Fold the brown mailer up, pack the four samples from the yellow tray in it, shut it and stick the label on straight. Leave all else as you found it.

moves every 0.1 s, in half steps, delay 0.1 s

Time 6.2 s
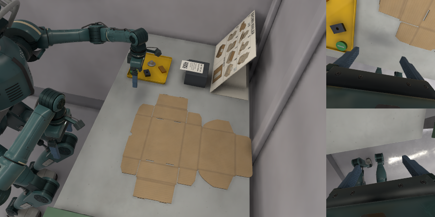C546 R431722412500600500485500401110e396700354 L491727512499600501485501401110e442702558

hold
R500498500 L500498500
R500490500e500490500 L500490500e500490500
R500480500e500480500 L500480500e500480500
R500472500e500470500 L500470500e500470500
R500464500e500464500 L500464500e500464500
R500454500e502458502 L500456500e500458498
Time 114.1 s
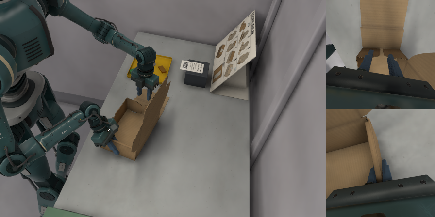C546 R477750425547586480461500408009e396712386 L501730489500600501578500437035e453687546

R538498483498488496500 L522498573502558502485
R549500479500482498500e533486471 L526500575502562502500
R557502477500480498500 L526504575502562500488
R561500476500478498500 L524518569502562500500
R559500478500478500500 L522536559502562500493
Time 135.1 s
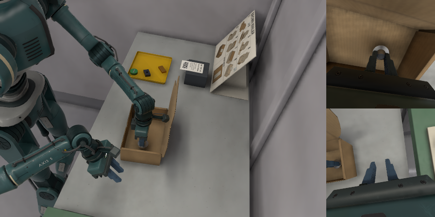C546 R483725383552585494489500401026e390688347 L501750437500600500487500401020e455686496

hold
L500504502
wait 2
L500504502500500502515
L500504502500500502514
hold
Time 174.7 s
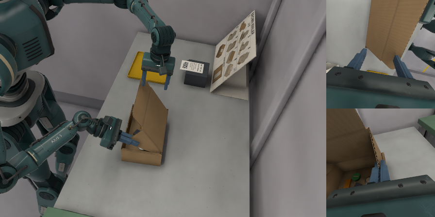C546 R497724418592537489488499401002e396704367 L509689458493600501401493511072e477635524

hold
hold
L490506500500502500500
L480514503500504500500
L474518505
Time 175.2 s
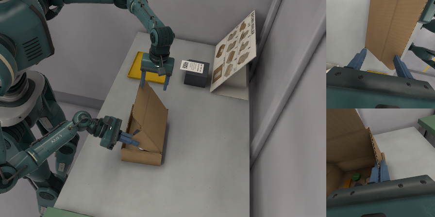C546 R497724418592537489488499401002e396704367 L507691458494600501401494513072e477636525

L472520507
L468528505e498504518
L468536505e498508514
R502500498 L474542505
L482548504500502498500
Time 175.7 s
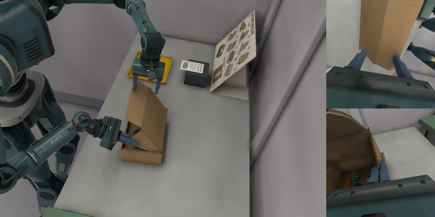C546 R496725418593537490489500401002e396704367 L500698459494600500401494513072e477638529

L492548502500502496500
L498544502500500496500
L502532502500500496500
R502498498500502502515
R500498496500504502512 L500494502
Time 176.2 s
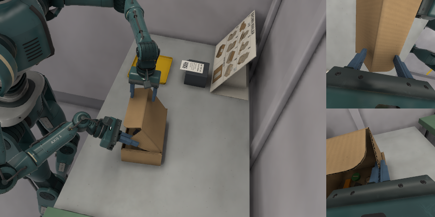C546 R497725418592537489489500401007e396704367 L499707459497600500401497513072e476643530

R496500496502504502518 L498478502
R488498498 L500480502
R478492501e490494492 L500494502
R456482505e478494489 L496504502500500498500
R438478508e464496489 L490508502500500496500
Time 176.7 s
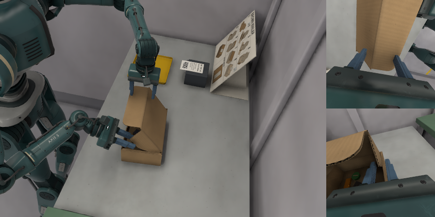C546 R491723418592538488487500401025e393703366 L498704460497600500401497513072e476641530

R438488514e464498495
R454504517498500500508 L496502500
R475518525
R491524536500500502512
R505524540
